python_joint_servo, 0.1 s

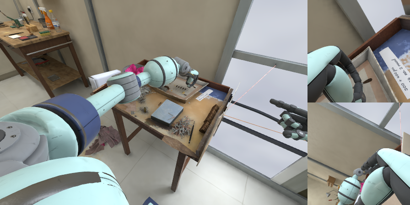R joints 16 15 -3 117 -89 60 -129, 482 -60 266, -26 95 17, 96 27 -5, 72, tips 15 -12 123, 15 105 124, 6 44 75, -10 40 66. L joints 69 26 -63 43 60 -42 7, 797 279 36, 13 -3 -99, -98 13 -13, 0, tips 18 -38 106, 19 -51 108, 7 -44 64, -10 -42 57. Torso joints 317. Camera 115 50 519, 59 45 -67, 60 -80 -1
right.servo_j([0.284, 0.259, -0.055, 2.035, -1.553, 1.049, -2.246])
right.gripper.move(0.072)
right.move_thumb(0.015, -0.012, 0.123)
right.move_index(0.015, 0.105, 0.124)
right.move_middle(0.006, 0.044, 0.075)
right.move_ring(-0.010, 0.040, 0.066)
left.servo_j([1.197, 0.453, -1.092, 0.743, 1.043, -0.733, 0.128])
left.gripper.move(0.000)
left.move_thumb(0.018, -0.038, 0.106)
left.move_index(0.019, -0.051, 0.108)
left.move_middle(0.007, -0.044, 0.064)
left.move_ring(-0.010, -0.042, 0.057)
torso.move(0.317)

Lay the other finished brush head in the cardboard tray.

right.servo_j([0.284, 0.259, -0.055, 2.035, -1.552, 1.049, -2.246])
right.move_index(0.016, 0.106, 0.124)
right.move_middle(0.006, 0.043, 0.075)
right.move_ring(-0.010, 0.040, 0.067)
left.servo_j([1.172, 0.406, -1.076, 0.644, 1.075, -0.681, 0.044])
left.move_thumb(0.018, -0.041, 0.104)
left.move_index(0.020, -0.047, 0.106)
left.move_ring(-0.010, -0.042, 0.058)
